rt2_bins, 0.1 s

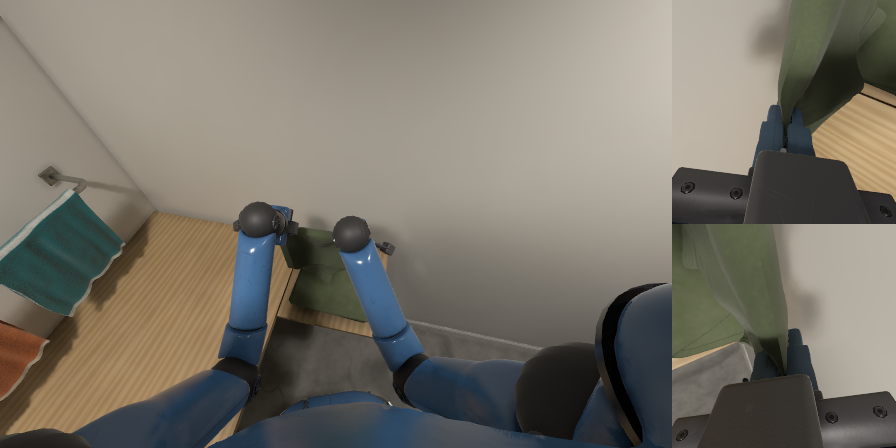R 528 -125 930, 51 -18 -84, 80 -27 54, 11. L 576 58 948, 51 -17 -84, -80 27 -54, 7. Base. Head -8 52. Camera 105 -11 1555, 61 -9 -79, -14 -99 0

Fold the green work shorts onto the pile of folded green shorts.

0 134 122 128 128 125 130 238 134 122 128 128 127 129 242 128 128 128 128 128
